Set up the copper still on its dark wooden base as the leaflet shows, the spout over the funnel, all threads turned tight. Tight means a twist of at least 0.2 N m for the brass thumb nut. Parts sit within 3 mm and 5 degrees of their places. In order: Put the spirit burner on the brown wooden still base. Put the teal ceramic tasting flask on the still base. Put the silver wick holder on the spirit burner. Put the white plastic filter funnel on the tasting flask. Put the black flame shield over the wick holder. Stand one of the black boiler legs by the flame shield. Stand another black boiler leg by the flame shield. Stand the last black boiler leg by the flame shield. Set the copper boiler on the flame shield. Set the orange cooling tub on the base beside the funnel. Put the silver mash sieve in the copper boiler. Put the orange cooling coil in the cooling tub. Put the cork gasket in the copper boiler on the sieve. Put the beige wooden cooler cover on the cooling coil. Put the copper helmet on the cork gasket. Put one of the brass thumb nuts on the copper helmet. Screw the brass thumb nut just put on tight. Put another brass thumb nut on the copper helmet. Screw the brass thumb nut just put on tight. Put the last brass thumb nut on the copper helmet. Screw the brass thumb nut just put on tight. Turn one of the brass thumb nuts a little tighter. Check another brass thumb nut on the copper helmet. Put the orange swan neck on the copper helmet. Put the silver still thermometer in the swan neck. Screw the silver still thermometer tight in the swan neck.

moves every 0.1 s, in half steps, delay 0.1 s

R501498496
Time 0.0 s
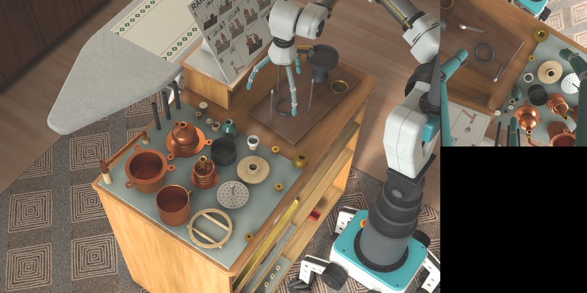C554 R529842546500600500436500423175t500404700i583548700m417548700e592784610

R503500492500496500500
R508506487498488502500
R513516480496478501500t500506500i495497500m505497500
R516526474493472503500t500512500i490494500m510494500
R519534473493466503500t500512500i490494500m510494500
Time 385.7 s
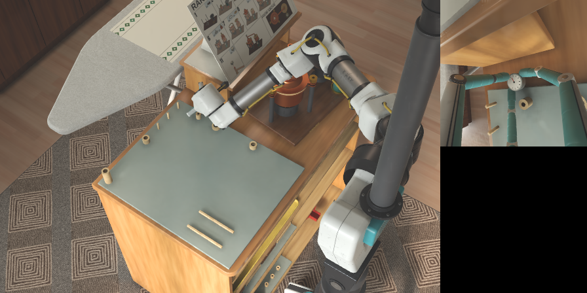C554 R466894578490579560513561422025t500486696i520506699m480507698e556796542

R501498496
hold
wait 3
R501482496
R501466496
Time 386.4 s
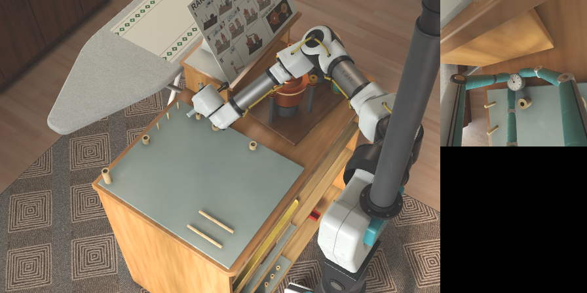C554 R466894578490580560513561422024t500486696i520506698m480507698e556796542

R500444498
R501426496e511460508
R505400493
R513376486500502498500
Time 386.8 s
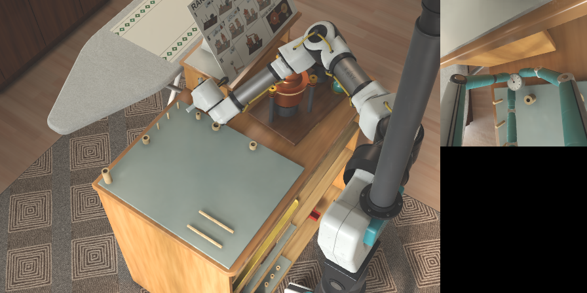C554 R466884577489579560513561422024t500486696i520506698m480507698e558790544

R532366469500506500500
R549368451500508500500
R565376438500512500500e555438511
R573382429498512500500
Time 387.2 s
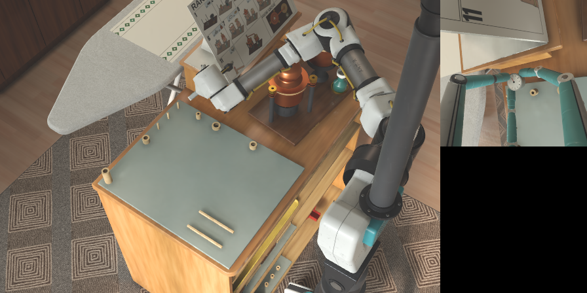C554 R472864572491579560510561421024t500486696i520506698m480507698e565781546

R575384425498514500500
R578384424498514500500
R581386426498514500500
R583386429498514500500
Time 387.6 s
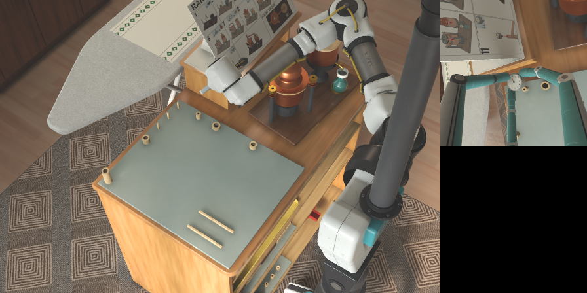C554 R484846561494580560504560420024t500486696i520506698m480507698e574772547

R589386442500514500500e561452498
R595386455500514500500
R603388477500516498500
R608392498498516498500
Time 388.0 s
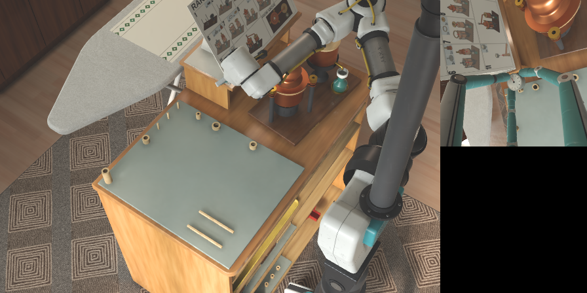C554 R499829553498580560498560420024t500486696i520506698m480507698e584765547

R612400523498516500500
R613408541498516500500
R614418560500516500500
R612424569500514500500e618514483
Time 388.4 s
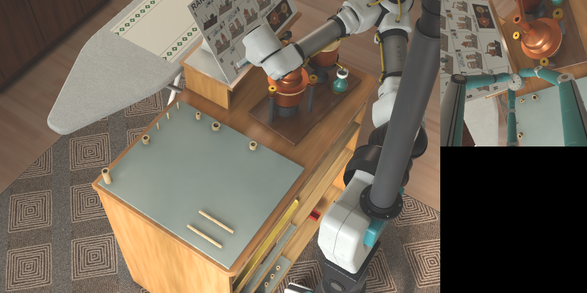C554 R517815559502581559491559420024t500486696i520506698m480507698e601764546

R611428575500514500500
R607436575500512500500
R587476561500510500500
R562518543502508498500
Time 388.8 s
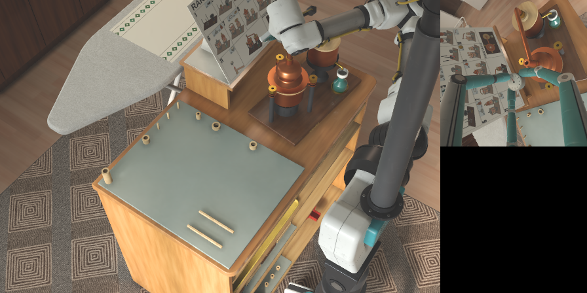C554 R533805571505581558486559420024t500486696i520506698m480507698e617767543

R535546522
R515550509502502498500
R504534501
hold
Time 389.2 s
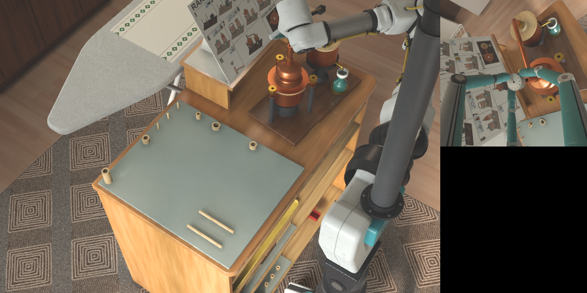C554 R538812574507581559485559421024t500486696i520506698m480507698e621772542

hold
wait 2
R501498494
R501502494
R501506492
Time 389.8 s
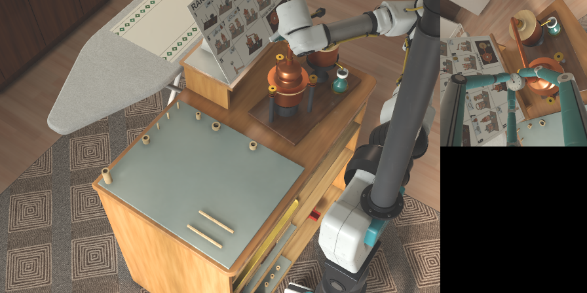C554 R538813574507580559485559421024t500486696i520506698m480507698e621772542

R499510492
R499512494
R499512496
R501514496
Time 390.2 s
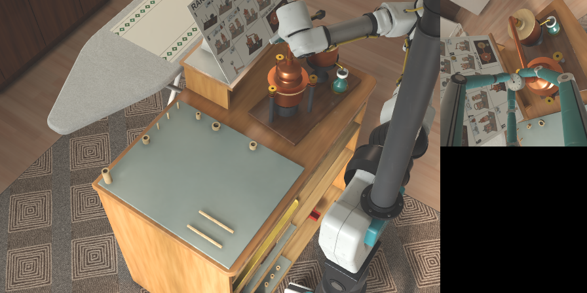C554 R538815574507580559485559421024t500486696i520506698m480507698e621773542

R501514496
R501514496
R501512496
R501512496
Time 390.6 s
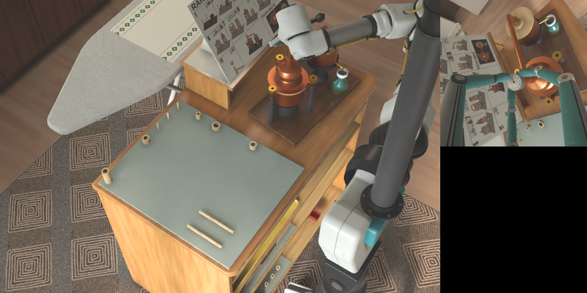C554 R538818574507580559485559421024t500486696i520506698m480507698e622774542

R501510496
hold
R501502496
hold
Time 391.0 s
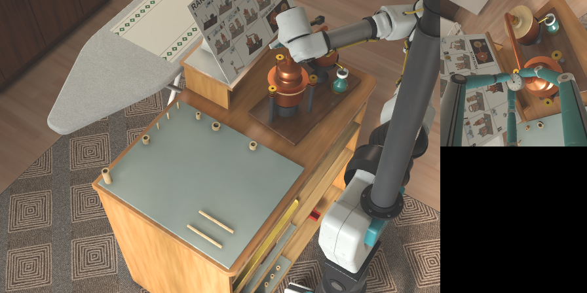C554 R538820574507580559485559421024t500486696i519506698m480507698e622775542

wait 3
R500500498
hold
hold
Ri490498498m510498498
Ri497500499m503500499
Rt500499500i500501500m500501500
Rt500498500i501501500m499501500
Rt500497500i502501500m499501500
Rt500497500i502502500m498502500
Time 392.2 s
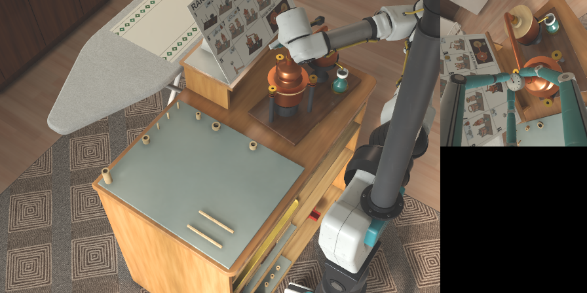C554 R538820574507580559485559421028t500485696i521506698m478507698e622775542

R501498496t500491501i505505500m495505500
Rt500488502i506507501m494507501
Rt500489503i504506501m497506501
Rt500494502i502504501m499504501
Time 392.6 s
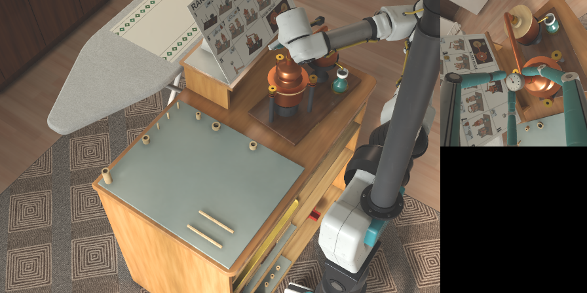C554 R538820574507580559485559421045t500473698i526512699m473513699e622775542

Rt500497501
R500494498496500501500i500502500
R500492498491500503500
R500490500488500502500t500499500
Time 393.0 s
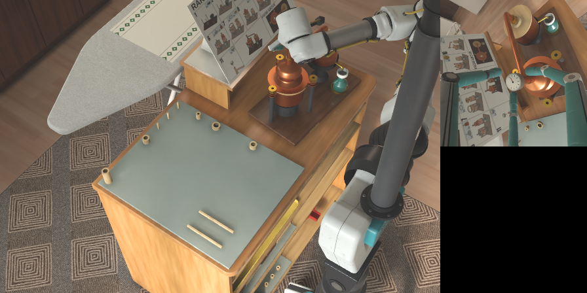C554 R538820574507582558485558420050t500469699i527516699m473515699e622775542

R500490500486500502500
R500490500484500501500
R500490498483500503500
R500488498483500503500
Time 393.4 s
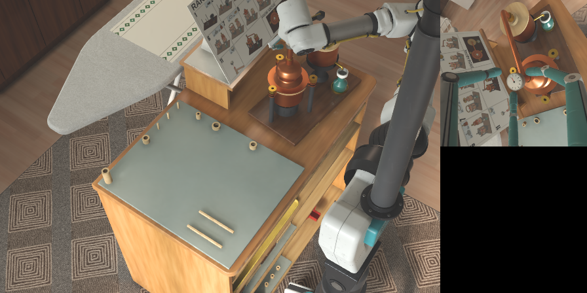C554 R538820574506586550484551415050t500468699i527516699m473515699e623774542

R500488498483500503500
R500490500483500503500
R500490500484500501500t500503500i498498500m503499500
R500490500484500501500i496497499m504498499
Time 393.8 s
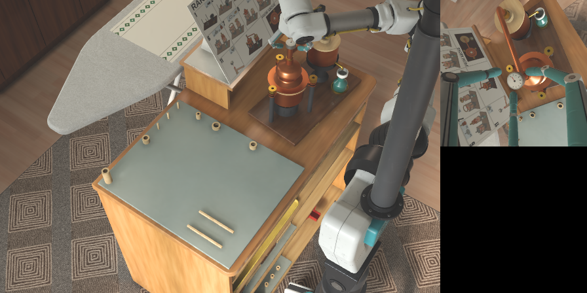C554 R538819574505590542483543411049t500469699i527516699m473515699e623774542

R500490500484500501500t500507499i490494498m510495498
R500490500483500503500t500501500i499499500m501500500
R500490500483500503500t500505499i495497499m505497499
R502490500483500503500t500498501i504503502m496502502
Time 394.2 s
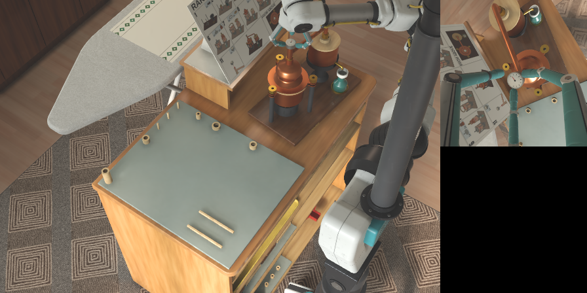C554 R538818574504594534483534408038t500474699i521512699m479513698e623773542

R502490500484500501500i503502501
R500492500484500501500
R500492500484500501500e500488498
R500490500483500503500e500490498
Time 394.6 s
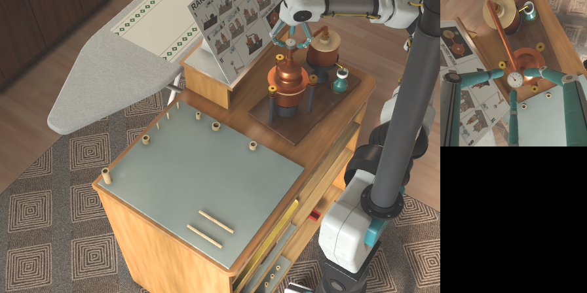C554 R538817574503597525483525405043t500472700i524514700m476514700e622772542

R500490500483500503500
R500490500483500503500
R500492500484500501500
R500492500484500501500
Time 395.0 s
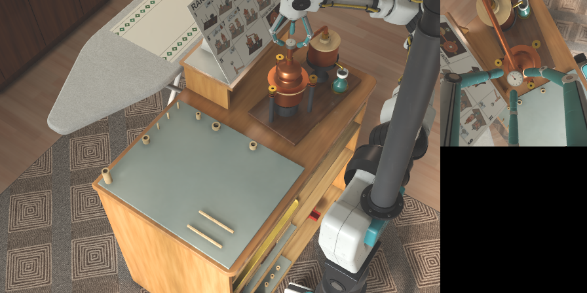C554 R537816574502599516482516403043t500472700i524514700m476514700e622770542

R500492500484500501500
R502492500483500503500
R500492500483500503500
R500492500483500503500
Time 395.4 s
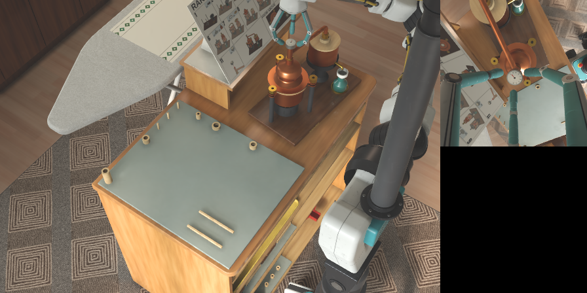C554 R537816574501600507482507402043t500472700i524514700m476514700e621770542

R500492500486500502500
hold
hold
hold
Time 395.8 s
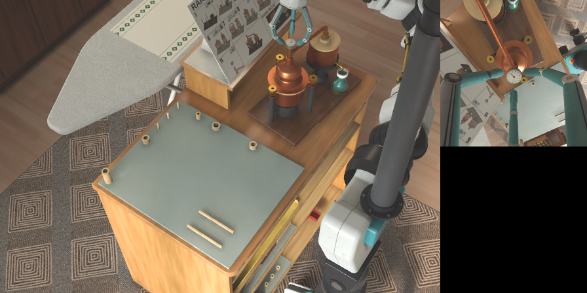C554 R537815574500600500482500402043t500472700i524514700m476514700e620769542

hold
R501508496
R503518496
R503528496
R503528496
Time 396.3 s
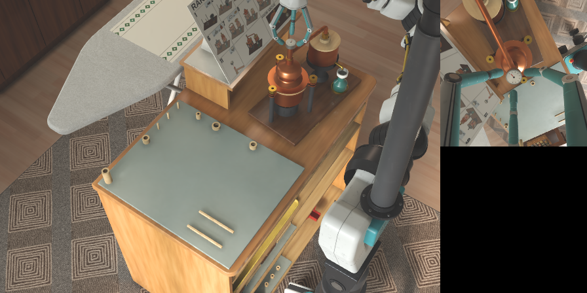C554 R537817574500600500482500402043t500472700i524514700m476514700e620770542

hold
hold
R499502496
Rt500503500i497498500m503498500
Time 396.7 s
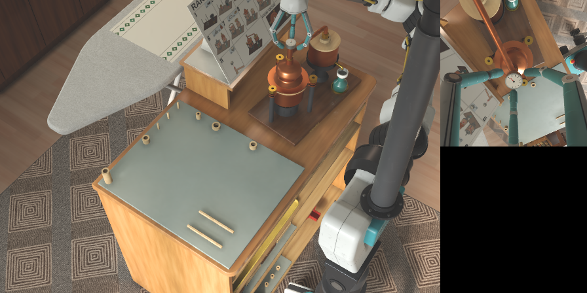C554 R538820574500600500482500402043t500472700i524514700m476514700e621771542

Rt500509500i492496500m508495500
R501498496t500512500i489494500m511494500
Rt500502499i497499499m503498499
Rt500505498i493496497m508496497
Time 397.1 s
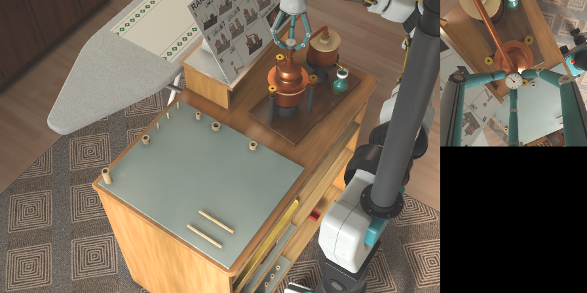C554 R538820574500600500482500402029t500479700i518511700m482510701e621771542

Rt500510496i487492494m514492494
Rt500512496i485491494m516491494
Ri485491495
Rt500511497
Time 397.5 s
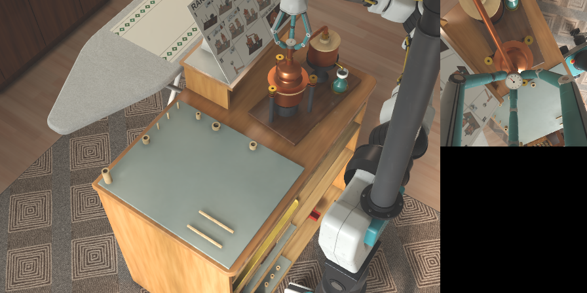C554 R538820574500600500482500402027t500481698i517510699m483510699e621771542

hold
hold
R501496496500530500500
R501494496500562500500
R501494496500586500500
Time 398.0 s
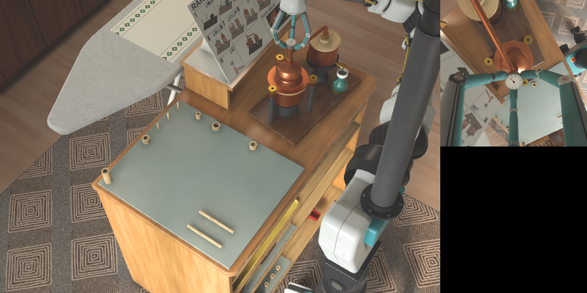C554 R538820574500600500471500404027t500481698i517510699m483510699e621771542

R501494496500596500500
R501496496500600500500e502496498
R501496496500600500500
R499496496500602500500
